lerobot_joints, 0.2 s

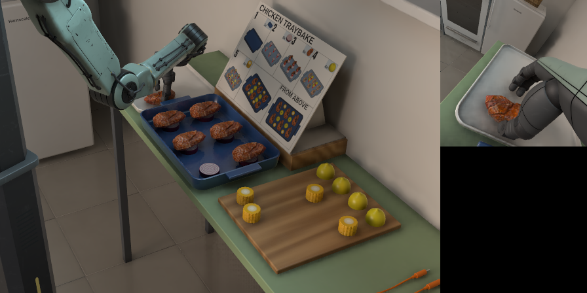R joints -7 24 74 36 -86 -55, 610 197 886, -17 6 -98, 40 92 -1, 65, tips 20 14 149, 31 98 150, 9 98 150, -13 49 79. Torso joints 745. Base. Camera -662 -1079 1900, 64 52 -56, 64 -77 2
{"j1.pos": -6.5, "j2.pos": 23.6, "j3.pos": 73.9, "j4.pos": 36.0, "j5.pos": -85.9, "j6.pos": -55.3, "grip.pos": 57, "thumb_x.pos": 19.9, "thumb_y.pos": 13.6, "thumb_z.pos": 148.5, "index_x.pos": 31.2, "index_y.pos": 98.0, "index_z.pos": 149.8, "middle_x.pos": 8.7, "middle_y.pos": 97.6, "middle_z.pos": 150.1, "ring_x.pos": -13.2, "ring_y.pos": 48.7, "ring_z.pos": 79.4, "t1.pos": 745.4, "forward.pos": 0.0, "left.pos": 0.0, "turn_left.pos": 0.0}

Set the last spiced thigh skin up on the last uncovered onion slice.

{"j1.pos": -6.5, "j2.pos": 23.6, "j3.pos": 72.9, "j4.pos": 36.1, "j5.pos": -85.1, "j6.pos": -55.9, "grip.pos": 56, "thumb_x.pos": 18.8, "thumb_y.pos": 13.8, "thumb_z.pos": 148.5, "index_x.pos": 31.2, "index_y.pos": 98.2, "index_z.pos": 149.8, "middle_x.pos": 8.7, "middle_y.pos": 97.8, "middle_z.pos": 150.1, "ring_x.pos": -13.2, "ring_y.pos": 48.7, "ring_z.pos": 79.1, "t1.pos": 745.3, "forward.pos": 0.0, "left.pos": 0.0, "turn_left.pos": 0.0}
